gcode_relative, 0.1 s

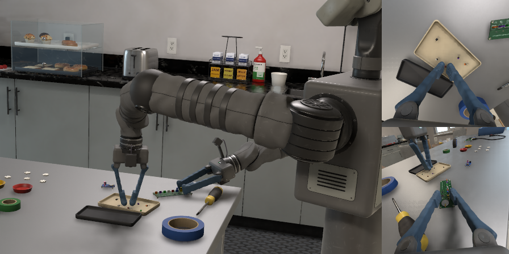R 595 -123 25, 47 82 -33, 87 -50 0, 24. L 636 97 28, 2 2 -100, -73 -68 -2, 6. Camera -397 1285 615, 56 -80 -22, -81 -58 5

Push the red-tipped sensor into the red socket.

T2 G91 G1 X-0.4 Y0.4 Z-2.1 A0.0 B0.0 C0.0 S8.2
